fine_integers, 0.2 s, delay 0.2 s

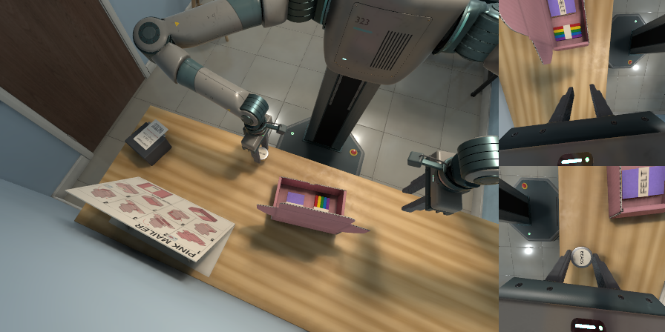R 405 -237 886, 2 10 -100, 99 -13 0, 52. L 479 212 1068, -1 1 -100, -99 -12 1, 40. Base. Camera 794 -88 1753, -35 -18 -92, -37 93 -5
40519,-23714,88637,-23087,-20362,-1164,5173,47858,21152,106763,-23506,20835,137,4000,0,0,0

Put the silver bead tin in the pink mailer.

40445,-23855,90386,-23075,-20370,-1110,4388,47822,21156,106779,-23499,20829,136,4000,-3,5,2
